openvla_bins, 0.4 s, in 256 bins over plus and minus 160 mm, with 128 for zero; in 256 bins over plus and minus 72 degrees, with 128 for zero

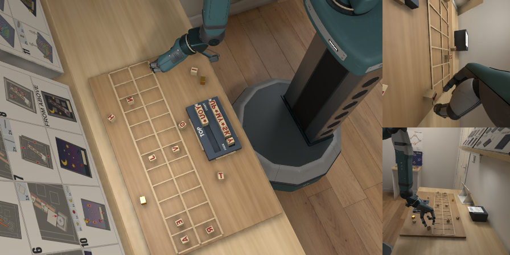R -107 -213 1332, -47 -11 88, -70 65 -30, 20, tips 15 23 124, 15 71 126, 7 44 74. Base. Camera 1206, 2 -39 -92

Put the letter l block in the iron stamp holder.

130 134 141 132 123 126 33 128 132 128 128 123 128 128 128 128 128 128 128
